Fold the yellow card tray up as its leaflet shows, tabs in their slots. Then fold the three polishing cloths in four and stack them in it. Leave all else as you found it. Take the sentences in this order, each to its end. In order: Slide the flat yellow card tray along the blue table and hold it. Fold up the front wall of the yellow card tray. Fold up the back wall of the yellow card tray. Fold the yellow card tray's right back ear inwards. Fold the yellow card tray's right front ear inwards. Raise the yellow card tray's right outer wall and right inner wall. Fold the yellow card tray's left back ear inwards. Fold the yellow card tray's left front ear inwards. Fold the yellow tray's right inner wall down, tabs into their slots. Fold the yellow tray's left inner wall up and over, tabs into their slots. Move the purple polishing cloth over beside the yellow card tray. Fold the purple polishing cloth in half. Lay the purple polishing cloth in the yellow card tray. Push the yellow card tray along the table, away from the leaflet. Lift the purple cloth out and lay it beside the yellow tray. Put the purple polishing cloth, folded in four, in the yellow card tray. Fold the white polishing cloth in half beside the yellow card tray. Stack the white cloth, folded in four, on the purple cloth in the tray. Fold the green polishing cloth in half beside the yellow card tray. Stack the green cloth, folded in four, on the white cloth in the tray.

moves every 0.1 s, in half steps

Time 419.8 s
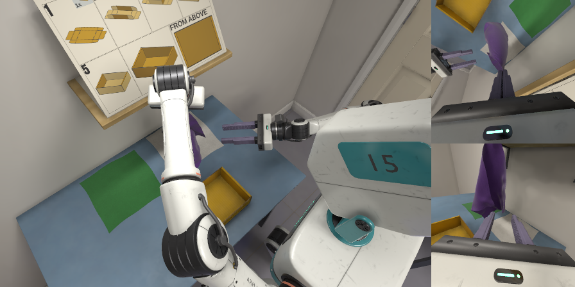C557 R509695386403524509509500600048e646683403 L476651375495588546400496498002e493607272

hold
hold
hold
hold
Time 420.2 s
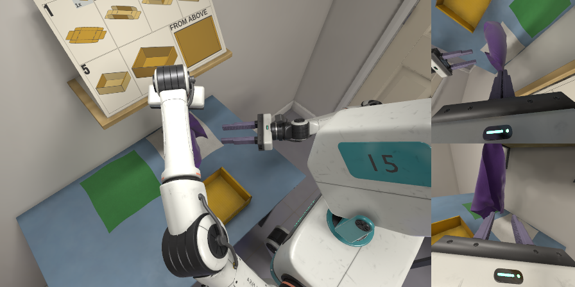C557 R509695386403524509509500600048e646683403 L476651375495588546400496498002e493607272

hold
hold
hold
R492502500500502500500
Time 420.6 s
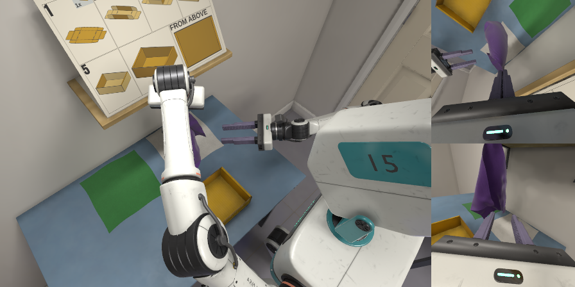C557 R509695386403524509509500600048e646683403 L476651375495588546400496498002e494607272

R483504500e480522500
R476506502500502500500e473532499 L500500500
R470508505500504500500e466538498
R465508505500504500500
